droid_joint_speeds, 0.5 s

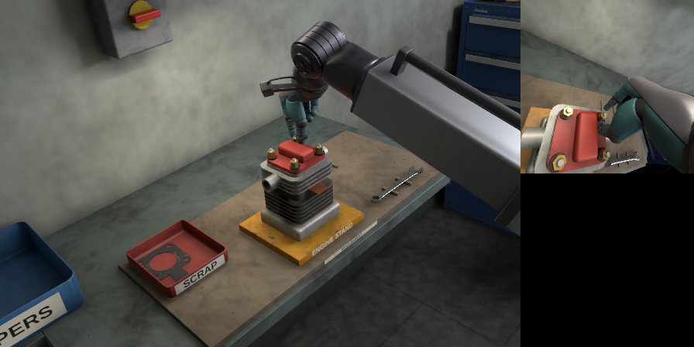R joints -18 112 229 -19 -80 31, 789 191 195, 0 0 -100, 97 -25 0, 9, tips 14 28 122, 15 68 123, 7 36 86, -9 31 78, -18 32 70. Torso joints 494. Base. Camera 30 644 658, 77 -37 -52, -49 -86 -11

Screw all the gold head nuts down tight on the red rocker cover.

[0.03, 0.08, -0.023, 0.30, 0.05, -0.50, 0.87, 0.003, -0.002, 0.001, 0.000, 0.000, 0.000, 0.000, 0.000, 0.000, 0.000, 0.000, 0.000, 0.000, 0.000, 0.000, 0.000, 0.000, 0.000, 0.000]
